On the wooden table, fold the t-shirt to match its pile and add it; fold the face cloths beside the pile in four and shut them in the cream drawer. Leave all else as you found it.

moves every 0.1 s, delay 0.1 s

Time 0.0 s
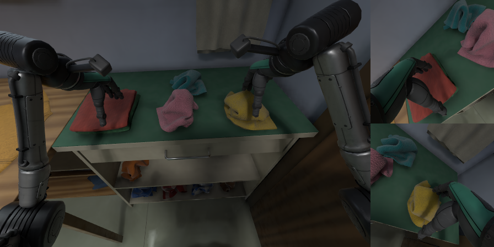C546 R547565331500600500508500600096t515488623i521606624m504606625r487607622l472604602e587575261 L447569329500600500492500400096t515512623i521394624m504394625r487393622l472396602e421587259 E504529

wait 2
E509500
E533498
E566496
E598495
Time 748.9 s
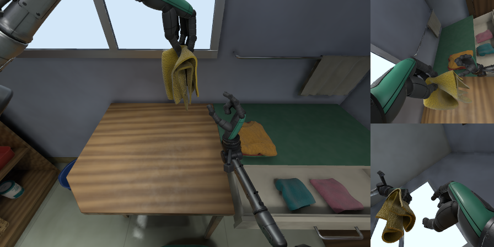C544 R528569340431440540565424497031t515515624i515579625m506544574r490540566l479539560e559605244 L500533343508600505415509448000t515456623i528444626m503442626r488449622l472448609e415532291 E500541

R491499500500497504500t500501500e499499505
R487498501501495505500t500505500i500495500r500500499l500500499e500498508
R486497501501495507500t500502500i500498500r500499500l500499500e498497510
R486496501500495508500t500505499i500495499r500500499l500500499e497497510
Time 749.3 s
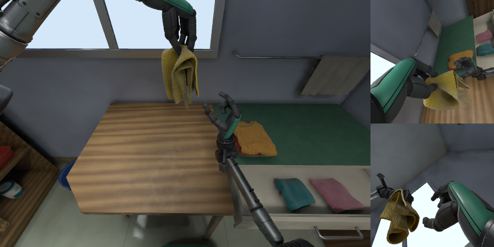C544 R524568340433435537570428500028t515517624i515576626m506544574r490540566l479539559e558604246 L500533343508600505415509448000t515456623i528444626m503442626r488449622l472448609e415532291 E500541

R486495501500495507500t500499500i500501500r500500501l500500501e498496510
R486494501501495506500t500499500i500501500e498496511
R487493501501495506500t500499500i500500501e498496511
R488492503500495505500i500499500e499496511
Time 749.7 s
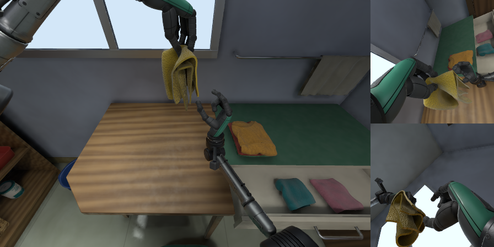C544 R518566340438428531577436505027t515518624i515576625m506544574r490540566l479539560e557603251 L500533343508600505415509448000t515456623i528444626m503442626r488449622l472448609e415532291 E500541

R489490503500495505500i500499500l500500499e500495511
R490489502
R492488502500499501500t500501501i500499500
R493487501t500504500i500495499r500500499e502498505
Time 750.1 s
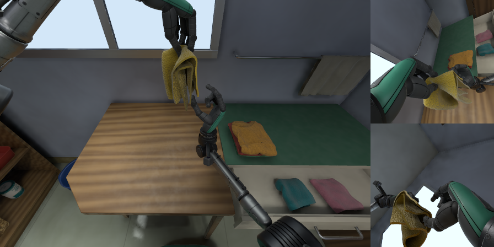C544 R514561341441424528580441509026t515518624i515575625m506544574r490540567l478539559e556601255 L500533343508600505415509448000t515456623i528444626m503442626r488449622l472448609e415532291 E500541

R494486501t500501500i500499500e506497507
R496486502t500501500e504498505
R497486502i500500501e501499503
R497488501i499500500
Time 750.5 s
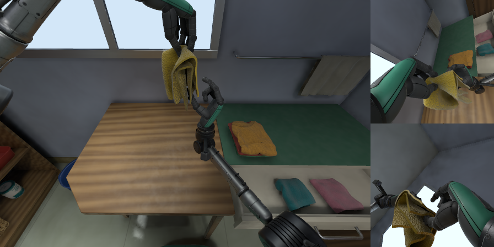C544 R511556342441424528580441510023t515520624i515574625m506544574r490540566l478539559e558600257 L500533343508600504415509448000t515456623i528444626m503442626r488449622l472448609e415532291 E500541

R498491501i500499500
hold
R500498500
hold
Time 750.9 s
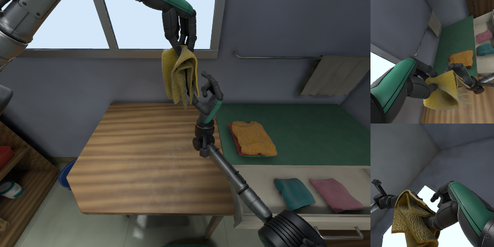C544 R510552343441424528580441509023t515520624i515573626m506544574r490540566l478539559e558600258 L500533343508600505415509448000t515456623i528444626m503442626r488449622l472448609e415532291 E500541

hold
R500500499t500502500i500498500
R500501499t500506499i500493499
R499501499t500502500i500497500
R499501500t500504499i500496499
R499501500t501514497i502486497m500500498r500500498l501500499
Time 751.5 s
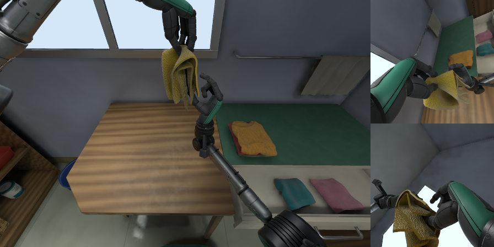C544 R510553342441424528580441509017t515524624i515569625m506544574r490540566l478539559e557600258 L500533343508600505415509448000t515456623i528444626m503442626r488449622l472448609e415532291 E500541

R499501500t500503500i500496500m500500501r500500501l501500500
R499501500t500501501i499499501m500500501r500500501
R499501500t500498502i499501502l500500501
R499501500t500501501
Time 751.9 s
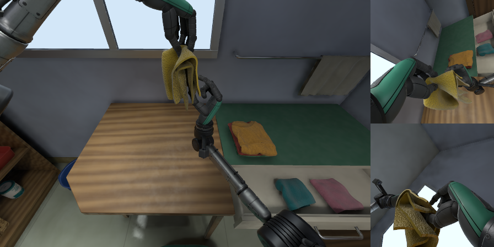C544 R510554343441424528580441509010t515529624i515564625m506543574r490540566l479539559e557600258 L500533343508600505415509448000t515456623i528444626m503442626r488449622l472448609e415532291 E500541

R499501500t500504500i500495500
Ri500496499
R499500499t501511497i502489496m500500498r500500498l500500498
R498501499t500501500i501498500m499500500r499500500l501500500
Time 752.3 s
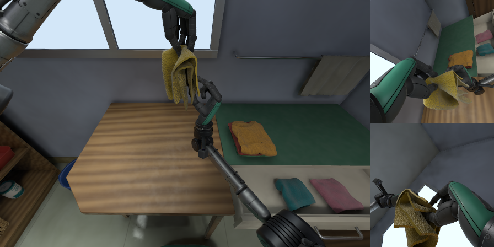C544 R510554343441424528580441509004t515532624i516559625m506543574r490540566l479539560e557600258 L500533343508600505415509448000t515456623i528444626m503442626r488449622l472448609e415532291 E500541

Rt500503501i500500501l500500501
Rt499501501m500500501r500500501l500500501
Rt500509497i501492497m501500500r500500499
Rt502523491i504477490m501500497r500500497l500500497
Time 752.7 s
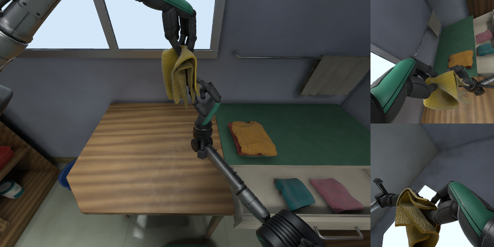C544 R509554342441424528580441510000t515535625i516557626m506543574r490540566l479539560e556600258 L500533343508600505415509448000t515456623i528444626m503442626r488449622l472448609e415532291 E500541

Rt504533483i507467481l501500497
R500500500t504533483i507467481m500500497r500500497
Ri507468482m500500497r500500497l501501497
Rm500500497
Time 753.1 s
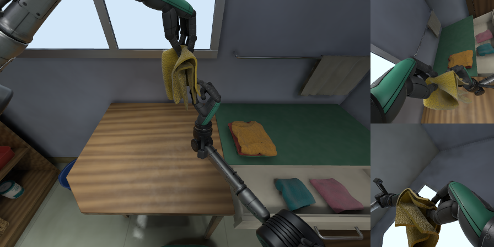C544 R509554343441424528580441509000t515538624i516554624m507544571r490540563l479539557e556600258 L500533343508600504415509448000t515457623i528444626m503442626r488449622l472448609e415532291 E500541

Rt504533483m500500497r500500497
Rt504534483i507468481m500500497r500501497l500500498
Rm500500497l500500498
Rm500500497r500501497l500500498
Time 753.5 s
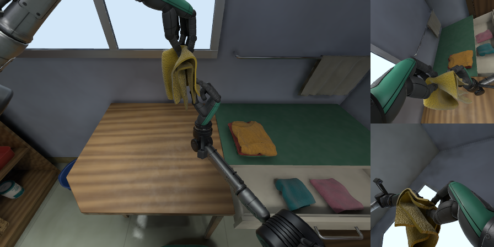C544 R509554343441424528580441509000t515538624i516554625m507544567r490540559l479540554e556600258 L500533343508600504415509448000t515457623i528444626m503442626r488449622l472448609e415532291 E500541

Ri507467481m500500497l500501498
Rr500501498
Rm500501498
R501499500500500499500t504535482r500501499l500501499 L499500500
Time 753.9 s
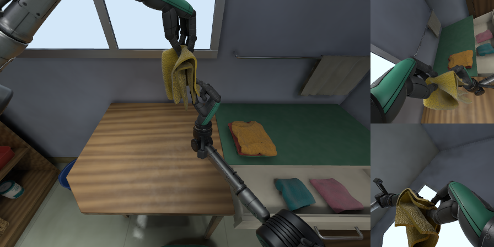C544 R509554343441424528580441510000t515538624i516553625m507544564r490541557l478541552e556600258 L500533343508600505415509448000t515456623i528444626m503442626r488449622l472448609e415532291 E500541

R502499500501500495500r500502499 L497501500
R503498500501500491500 L496503499501501499500
R504497500501501488500 L495505499501501498500
R504497499501501487500 L494507500501501498500
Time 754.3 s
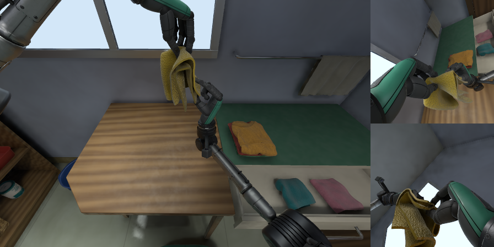C544 R510554343434430527574434509000t515537624i516553625m507545563r490543556l478542551e560600258 L499534343509599505415510448000t516456623i528444626m503442626r488449622l472448609e414533291 E500541

R504497499501501487500 L493507500501501498500
R503497499502501487500 L494507499501501498500
R503496500502501486500 L494507499
R502496500501501486500 L494508500501501499500
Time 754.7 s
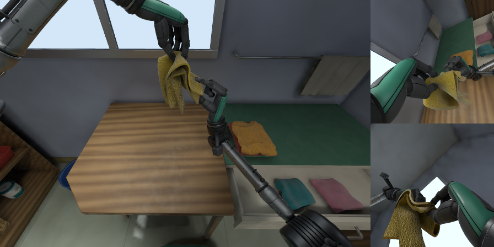C544 R511553342422444527560420506000t516537624i517553625m507545563r490543556l478542551e570599258 L496537343512599507415514450000t516456623i528443626m503442626r488449622l472448609e410537289 E500541

R502497500501502486500 L494509500502501498500
R502498499502502486500 L494509500
R501498499501501487500i507467481 L494509499501501498500
R501498500501501487500 L494509499501501498500
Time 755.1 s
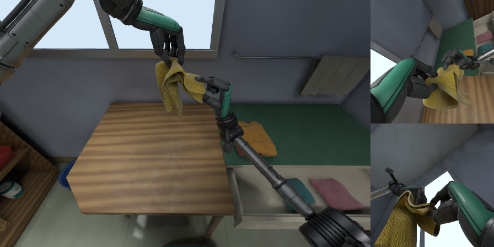C544 R511553342412461528542409503000t516537624i517553625m507545563r490543556l478542551e579596258 L494541343514599508415516451000t516456623i528443626m503442626r488449622l472448609e407540287 E500541

R500497500501501486500 L494510500501501498500
R500497500501500486500t504537481i507467480 L495510500501501498500
R499498499501500486500 L495511499501501498500
R499498499501501486500 L495512499501501498500
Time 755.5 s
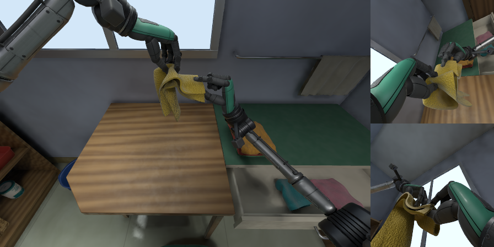C544 R511553343407477528525403502000t516536624i517552625m507545563r490543556l478542551e588591259 L492545343517598510414519452000t516456623i529443626m503442626r488449622l472448609e404544284 E500541

R498498499500501486500 L495512500501501498500e491505492
R497497500500501487500 L495512500501501498500
R496497500501501486500 L495512500501500498500
R496498500501501486500 L495514500501501498500
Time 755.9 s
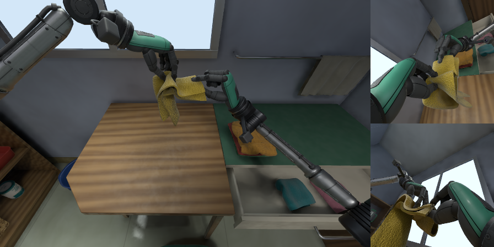C544 R509553343405498530502400501000t516536624i517552625m507545563r490543556l478542551e596586260 L489551343520597511414523454000t516456623i529443626m503442626r488449622l472448609e400546281 E500541

R496497499501500486500 L495514500502501498500
R496497499500500488500 L496513499501501498500
R497497499500501491500 L496510500501500498500
R498498500501501494500 L497507500
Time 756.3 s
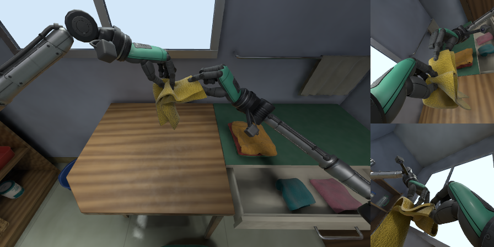C544 R507553342406516531483401500000t516536625i517551625m507545563r490543556l478542551e603578262 L488557343524596512415527455000t516456623i529443626m503442626r488449622l472448609e397550277 E500541

R500498500501500497500
hold
R502499500
hold
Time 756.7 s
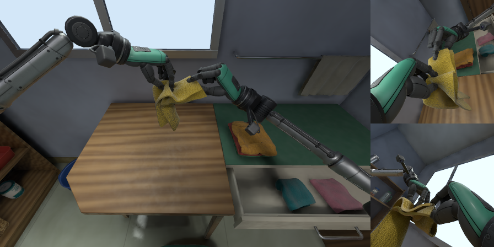C544 R507553343407520531479402499000t516536625i517551625m507545563r490543556l478542551e604576263 L488558343525596513415528455000t516456623i529443626m503442626r488449622l472448609e397551276 E500541

hold
hold
L500500500500500500500
hold
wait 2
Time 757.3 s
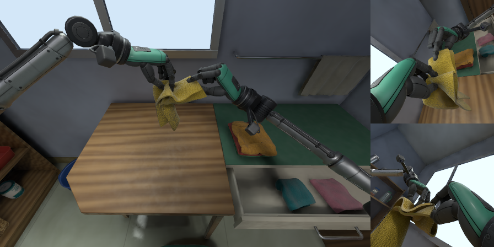C544 R507553343407520531479402499000t516536625i517551625m507545563r490543556l478542551e604576263 L488558343525596513415528455000t516456623i529443626m503442626r488449622l472448609e397551276 E500541

hold
Lt503477488i491516493m501509495r500499500l500498500
Lt501494497i492507497m501503498r500494500l500494500
Lt500508501i495499499m501499499r500493499l501493500
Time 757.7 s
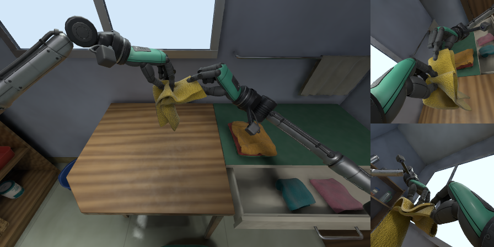C544 R507553343407520531479402499000t516536625i517551625m507545563r490543556l478542551e604576263 L488558343525596513415528455000t515456623i527442626m503441626r488448622l472447609e397551276 E500541

Lt501511502i497499499m501499499r500492499l500494500
Lt502510501m501499499l500495500
Lt501507501l500496500
Lt501502500
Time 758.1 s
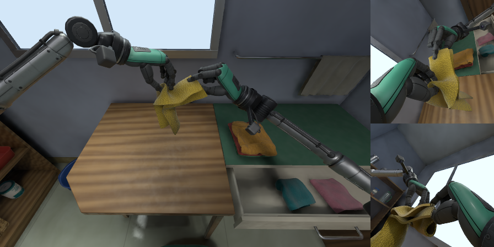C544 R507552343407519531479402499000t516536625i517551625m507545563r490543556l478542551e604576263 L487558343525596513415528455012t515466624i521440626m504440625r488440621l472440609e397551276 E500541

Lt500501500i499498499m501497500r500498500l500497500
Lt500501500i499495499m501495500r500496500l500496500
Lm500494500
Li500496500
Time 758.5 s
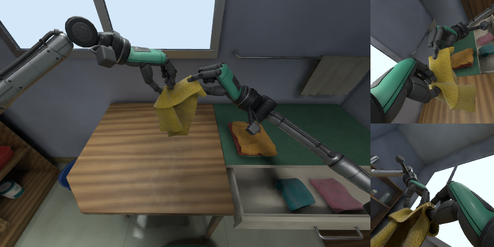C544 R507552343407519531479402499000t516536625i517551625m507545563r490543556l478542551e604576263 L487558343525596513415528455017t515469625i520437625m505437625r487437621l472435609e397551276 E500541

Lt500503500i500496500m500495501r500497500l500497500
Lt500504500i500496500m500495501r500497500l500497500
Ll500497500
R500498499500500497500 L498500499t500503500i500497500m500495500r500497500l500497500
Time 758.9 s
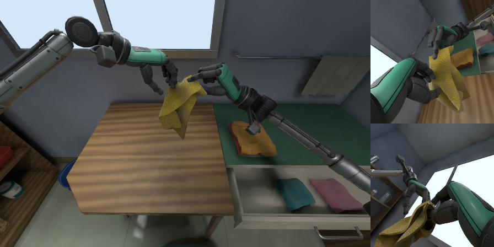C544 R507552343407519531480402499000t516536625i517551625m507545563r490543556l478542551e604576263 L488558343525596513415528455026t515472625i521431625m504432625r487433621l472432609e397551276 E500541

R501497499500500494500 L495501500501501499500t500503500i500497500m500496500r500497500l500497500
R500496499500500490500 L491502500l500497500
R498497499500500488500 L488501499500500498500t500504500i500498500m500496500r500497500l500497500
R496497498501500487500 L484500499499499498500
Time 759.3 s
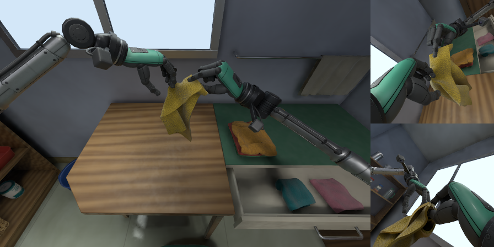C544 R507552342408525531474404499000t516536625i517551625m507545563r490543556l478542551e607571264 L486558343525596514415529456033t515475625i521427625m504427625r487430621l472429609e395552274 E500541

R494499497501500487500 L480500499498499499500t500503500i500498500m501497500r500497500l500497500
R491500496500500487500 L476500498498499500500t500502500l500497500
R488501495500501486500 L472499498498499500500t500503500m500499500r500497500l500496500
R486501493500501486500 L470499497498499500500t500503500m499500500r500497500
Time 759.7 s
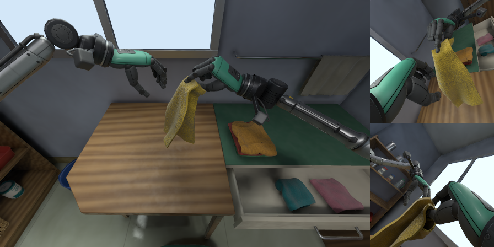C544 R505552341416544531454411499000t516536625i517551625m507545563r490543556l478542551e611562267 L477558342527595512416530454040t515479625i521425625m505424625r487427621l472425609e391552270 E500541

R485501493500500487500 L468500496497499500500t500503500i500499500r500497500l500497500
R484502493500500487500 L467500496497499500500t500503500i500498500m500499500r500497500
R483502493501500487500 L467500497498499500500l500498500
R483502493501501487500 L469500496498499500500t500503500i500497500m500498500r500497500l500497500
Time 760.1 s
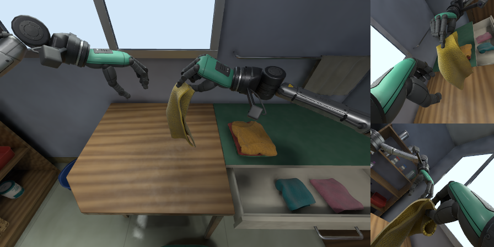C544 R498554339426559532437422499000t516536625i517551625m507545563r490543556l478542551e612550271 L464558341527596509417528452044t515482625i521424625m504423625r487423621l472421609e386550263 E500541

R483503493500501487500 L470500496498499500500i500498500r500498500l500498500
R484503495500500488500 L472499496498499500500t500503500i500498500m500498500r500498500l500498500
R485504496500500490500 L474501496498498500500m500498500e492490487
R486504496500501491500 L475503496498498500500i500499500r500498500l500498500
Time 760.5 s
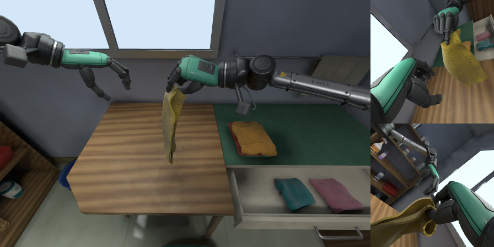C544 R492556336438571533424435499000t516536625i517551625m507545563r490543556l478542551e609536277 L451558339528596507418527450049t515485625i521421625m504421625r487421621l472419609e381548256 E500541

R485504495500501491500 L475504496498498500500t500502500i500498500m500498500
R484505495500500491500 L475507496498498501500
R484506496500500492500 L475509495498497501500r500499500l501499500
R484506496500500492500 L476510495498497500500m500499500
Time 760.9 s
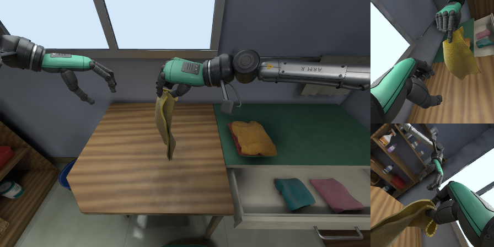C544 R485558334448579533416445499000t516536625i517551625m507545563r490543556l478542551e603523281 L440560337527596506420526446053t515487625i521419625m504419625r487419621l472417609e378545249 E500541

R484506496501501492500 L476512495498498500500t500501500i500499500m500499500r500499500l500499500
R483507497501501492500 L476514495498498500500r500499500
R483507497500500492500 L476515494498497500500t500502500i500498500m500499500r500498500l500499500
R482508496500500492500 L476516494498497500500
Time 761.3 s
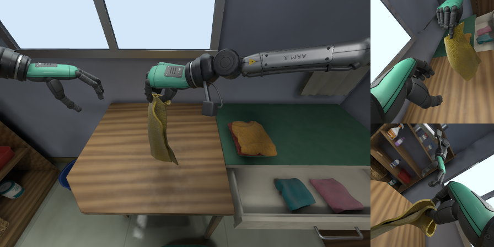C544 R478561333458584534411455500000t516536625i517551625m507545563r490543556l478542551e594510284 L429566335527596504422524443055t514488625i521418625m504418625r487418621l472416609e376542243 E500541

R482508496500501492500 L477517494498498501500m500499500l500499500
R482508497500501492500 L478518494498498501500m500499500
R482509497500500491500 L478519494498498500500t501501500i500499500m500498500r500499500l500499500
R481509497501500492500 L477520494498497500500
